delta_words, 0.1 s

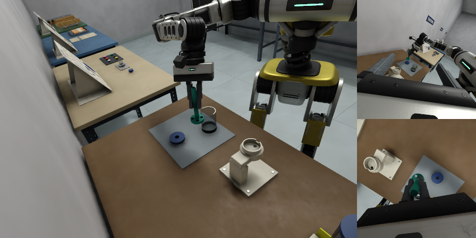R -3 355 518, -7 94 -32, -98 0 20, 13. L 392 160 360, -91 7 40, 39 -13 91, 110. Base. Camera 545, -9 61 79, 99 15 0

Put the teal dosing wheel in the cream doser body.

R right 31 up 15 near 22 ccw 9 close 13 L right 0
